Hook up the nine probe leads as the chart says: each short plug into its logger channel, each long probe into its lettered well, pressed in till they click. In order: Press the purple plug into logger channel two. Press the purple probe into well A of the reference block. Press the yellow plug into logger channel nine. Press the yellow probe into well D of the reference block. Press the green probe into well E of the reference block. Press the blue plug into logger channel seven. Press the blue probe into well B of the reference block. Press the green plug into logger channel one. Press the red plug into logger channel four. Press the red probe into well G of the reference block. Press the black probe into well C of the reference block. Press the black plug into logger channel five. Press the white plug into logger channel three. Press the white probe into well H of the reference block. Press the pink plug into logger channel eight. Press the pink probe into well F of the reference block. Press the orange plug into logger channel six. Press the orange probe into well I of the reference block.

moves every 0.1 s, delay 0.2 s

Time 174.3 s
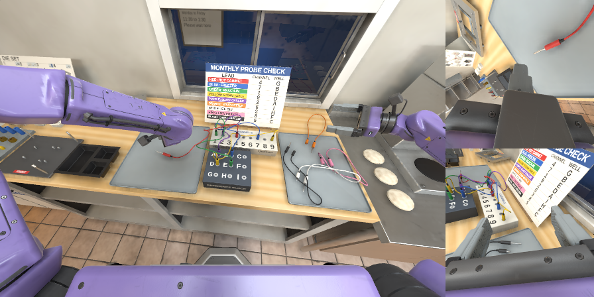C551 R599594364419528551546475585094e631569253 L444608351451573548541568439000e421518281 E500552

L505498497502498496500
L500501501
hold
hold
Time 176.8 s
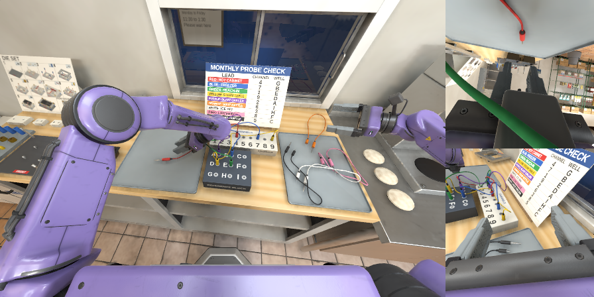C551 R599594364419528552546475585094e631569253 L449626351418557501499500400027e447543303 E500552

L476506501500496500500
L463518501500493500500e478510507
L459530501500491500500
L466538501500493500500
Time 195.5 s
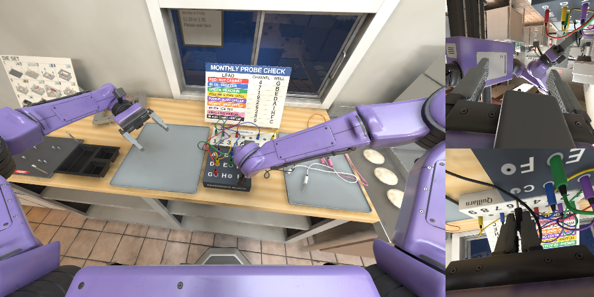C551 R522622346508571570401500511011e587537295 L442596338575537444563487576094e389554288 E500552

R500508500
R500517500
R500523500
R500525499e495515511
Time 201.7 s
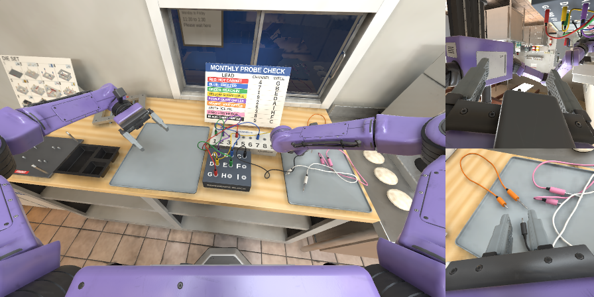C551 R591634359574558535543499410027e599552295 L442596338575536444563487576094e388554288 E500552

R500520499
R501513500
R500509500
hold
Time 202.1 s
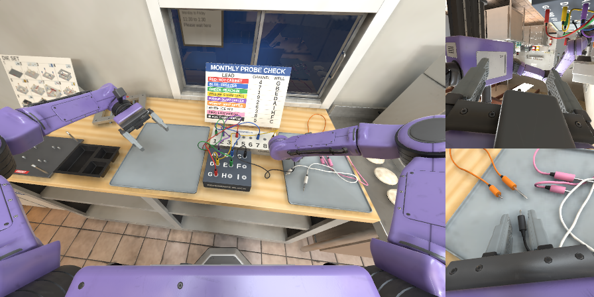C551 R592644360574557536543500410027e598556298 L442596338575536444563487576094e389554288 E500552

hold
hold
R500500500500500500473
hold
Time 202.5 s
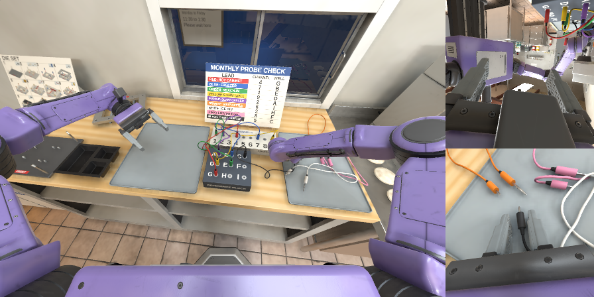C551 R592645360574557536544500410027e598557298 L442596338575536444563487576094e389554288 E500552

hold
hold
hold
hold
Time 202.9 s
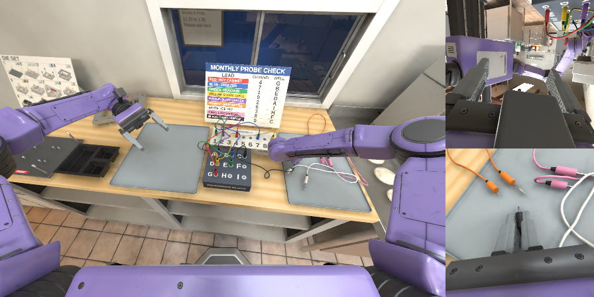C551 R592645360574557536544500410012e597557298 L442596338575536444563487576094e389554288 E500552

R500496500
R500490500500501501500
R497477499502505505500
R493466497505510511500e513482485
R487456495509517518500e515478481
R480453494511523523500e513477481
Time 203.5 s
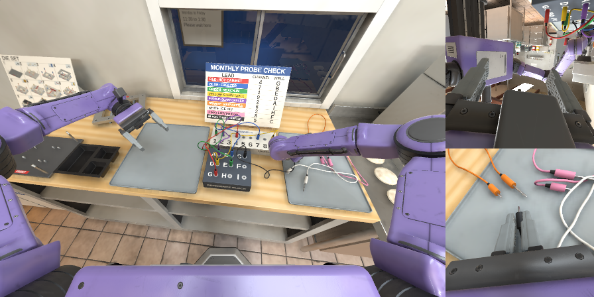C551 R591638359572561534539505408012e599553296 L442596338575536444563487576094e389554288 E500552

R473452494513527526500
R468454495514529526500
R463457496515531525500
R459460497516532524500
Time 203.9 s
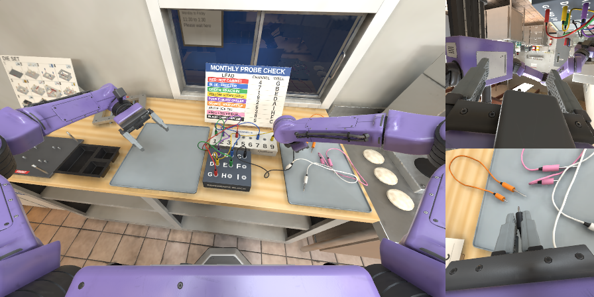C551 R584624358562574526511524404012e602544290 L442596338575536444563487576094e389555288 E500552

R455465498517534524500e486479496
R452471500517534524500e486482497
R450478502518535523500e483485500
R448485505519535523500e481486502
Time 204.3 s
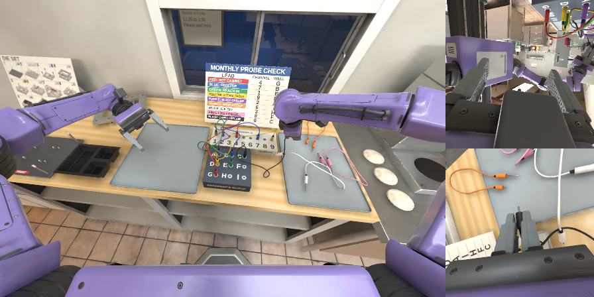C551 R570610357547586520464539415012e598536287 L442596338575536444563487576094e389555288 E500552

R447493508520534522500e480488504
R447501510521533522500e479491506
R447511514521531522500e478495509
R448520517522530523500e477500512
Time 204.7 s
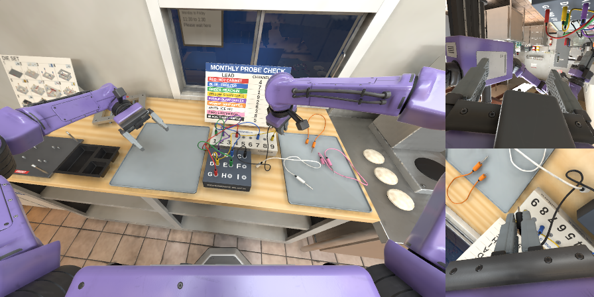C551 R551605359531592525423540450012e591531289 L442596338575536444563487576094e389554288 E500552

R451530522522527523500e477505515
R455538526523524523500e476510518
R464541528521519522500
R474540528518514519500
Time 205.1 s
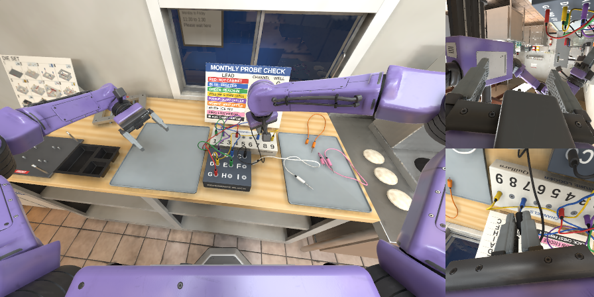C551 R533613365519590540403524492012e581532294 L442596338575536444563487576094e389554288 E500552

R485532524513508514500
R493523518508504508500
R498513512504502504500
R500508507
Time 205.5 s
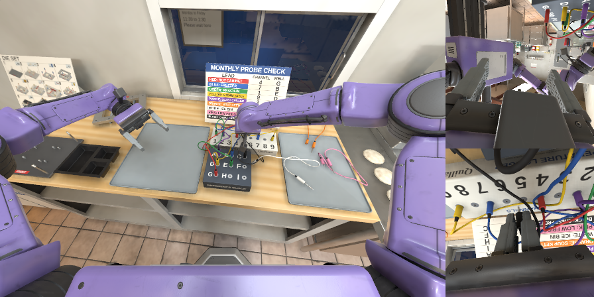C551 R524626374508583555401503511012e576538299 L442596338575536444563487576094e389554288 E500552

R500504504
hold
hold
hold
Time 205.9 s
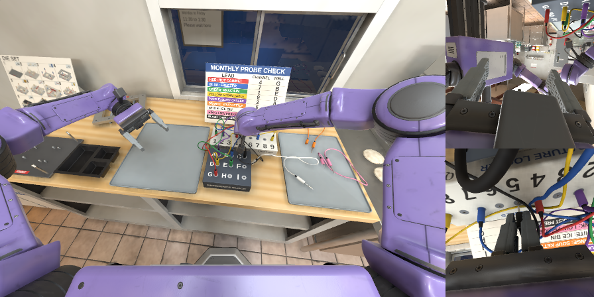C551 R524629377507582557401500512012e575540301 L442596338575536444563487576094e389554288 E500552

R501502500
R501504500
R501506500
R500507500
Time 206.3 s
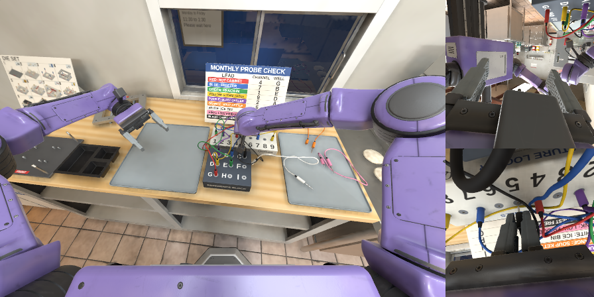C551 R524630377507582557401500512012e575540301 L442596338575536444563487576094e389554288 E500552

R500508500e501506503
R500508500
hold
hold
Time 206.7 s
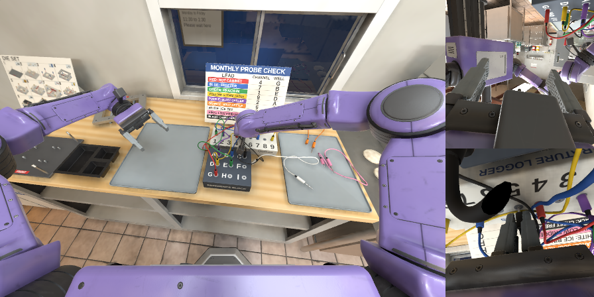C551 R524632377507582557401500512012e575541302 L442596338575536444563487576094e389554288 E500552

hold
R501507500
R501511500
R501513500
R501512499
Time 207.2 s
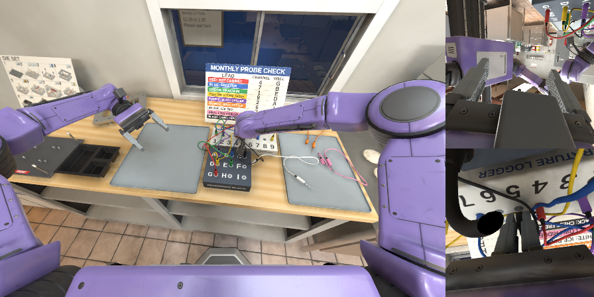C551 R524633378507582557401500512012e575542302 L442596338575536444563487576094e389555288 E500552

R501513500
R501513500
hold
R501508500
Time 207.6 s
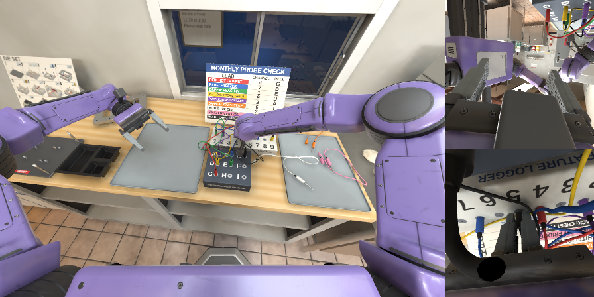C550 R524635378507581558401500512012e574543303 L442596338575536444563487576094e389555289 E500552

R501505500
R501503500498500500510
R501501500498500500509
R500498500
hold
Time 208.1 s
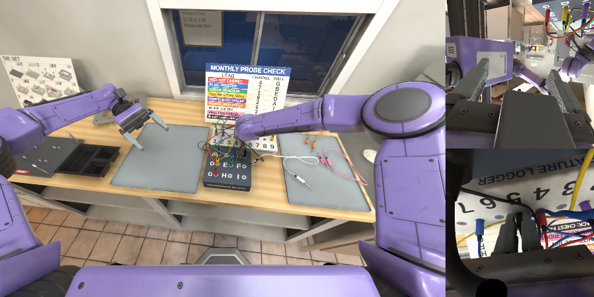C551 R524635377507581558401500512022e574543302 L442596338575536444563487576094e389554288 E500552

hold
hold
hold
hold
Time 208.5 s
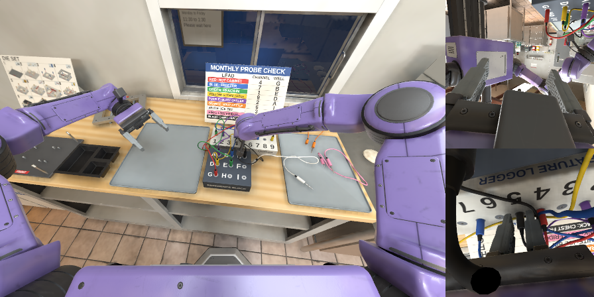C551 R524635377507582557401500512021e574542302 L442596338575536444563487576094e389554288 E500552

hold
hold
R500496498
R500492495
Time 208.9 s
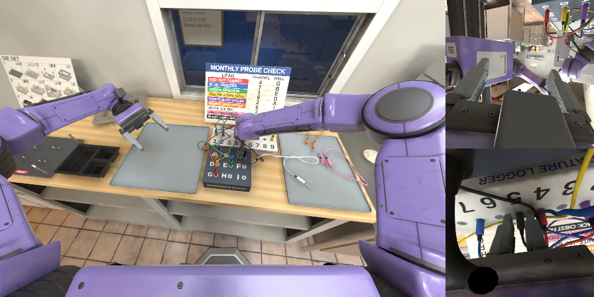C551 R524635377507582557401500512021e574542302 L442596338575536444563487576094e389554288 E500552

R499485490
R498478485500500500506e508486490
R498470481497501502500e513484487
R500466480493503504500e517484485
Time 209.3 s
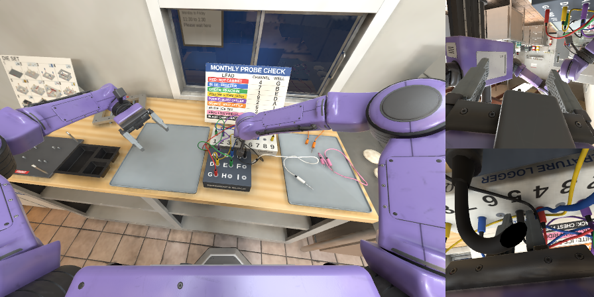C551 R524631375507582557401500512021e575539300 L442596338575536444563487576094e389554288 E500552

R505465481486507508500e521488485
R509468482481510511500e524494487
R513472483477511513500e525501490
R516476483475511513500e524505493
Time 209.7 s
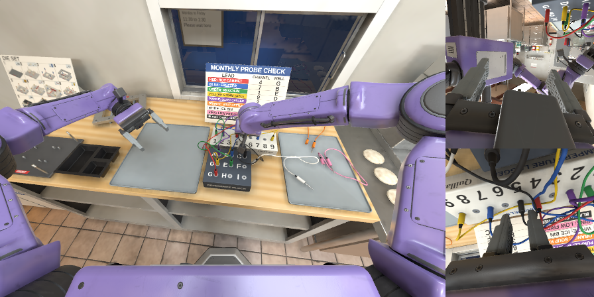C551 R524620368505588548402496518027e583534295 L442596338575536444563487576094e389554288 E500552

R518481483475512513500e521508496
R519485484475512512500e518510498
R520491484475512512500
R520495485474512511500
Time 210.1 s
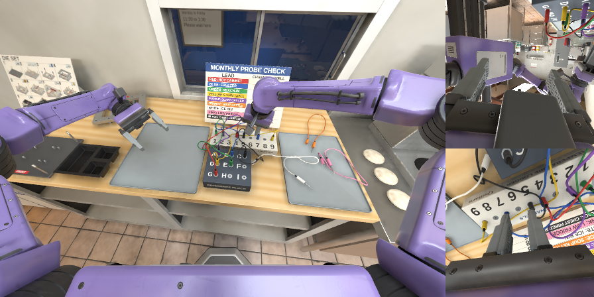C551 R531611361494598517408488536027e590536293 L442596338575536444563487576094e389554288 E500552

R520501485473512510500
R520507486474511509500
R517513488475509507500
R514517490478508506500
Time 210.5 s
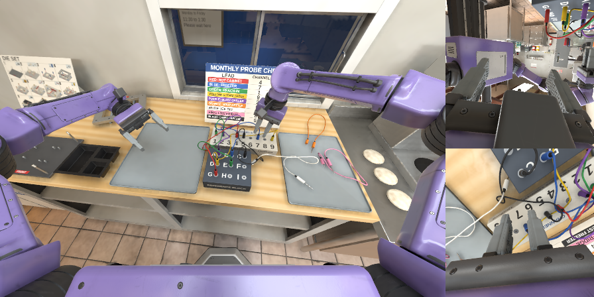C551 R537610356483598491415490551027e594541294 L442596338575536444563487576094e389554288 E500552

R508516493484505503500
R504513496490503502500
R501507497495501500500
hold
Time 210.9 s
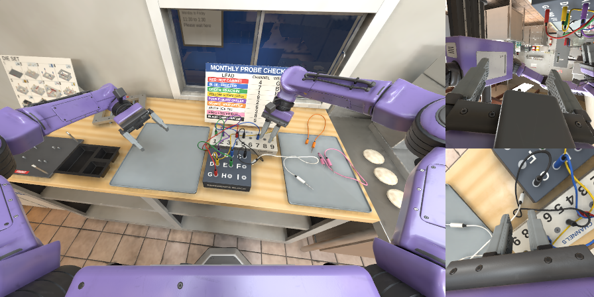C551 R542615353475592470420498560027e592546297 L442596338575536444563487576094e389554288 E500552

R500500499
hold
hold
R504501500501507498494e507500496
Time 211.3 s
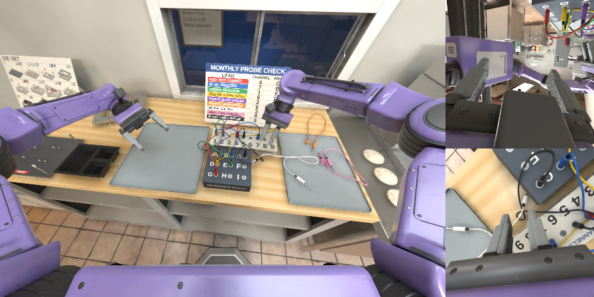C551 R542616353475591467420500560027e592546298 L442596338575536444563487576094e389554288 E500552

R507502499502516495500
R511505497504527491500
R514509496506535488500
R515514497507539486500e511479480
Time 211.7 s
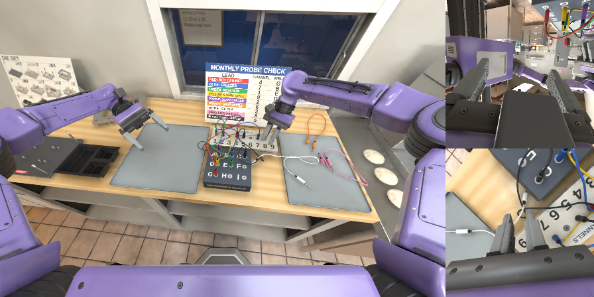C551 R544617352475593473432502573021e595544295 L442596338575536444563487576094e389554288 E500552

R514518498507541486500e505480484
R512523499507541486500e495480489
R510528500507539486500e486480495
R508532500505528490500
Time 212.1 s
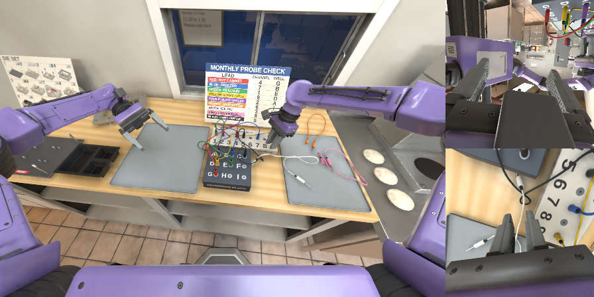C551 R549623352483598492476503597021e597537289 L442596338575536444563487576094e389554288 E500552

R505533499503515494500
R504530499
R502524499
R501515500
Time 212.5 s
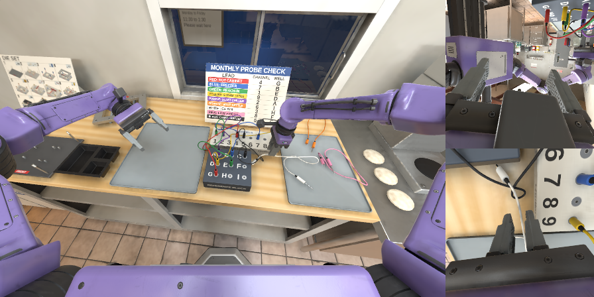C551 R551635351491600500501500600021e593535291 L442596338575536444563487576094e389554288 E500552

R500509499
R500504500
R500502500500500500479
hold
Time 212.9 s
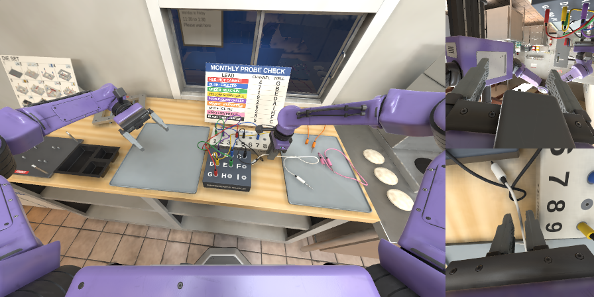C551 R551639351491600500501500600020e592537292 L442596338575536444563487576094e389554288 E500552

hold
hold
hold
hold
R500494499
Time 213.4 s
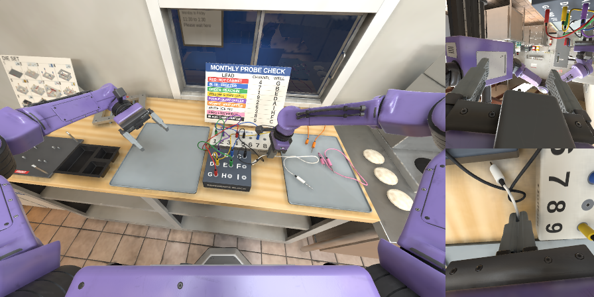C551 R551640351491600500501500600003e592537292 L442596338575536444563487576094e389554288 E500552

R500488499e505497495
R500480499500499501500
R501474499
R502471499
R502470499500500500500
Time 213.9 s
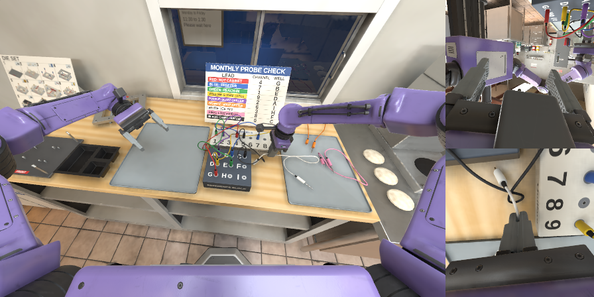C551 R551635351491600500500500600003e594535290 L442596338575536444563487576094e389554288 E500552

R502471499
R501472500e503491490
R501476500e503493492
R501481500e502495494
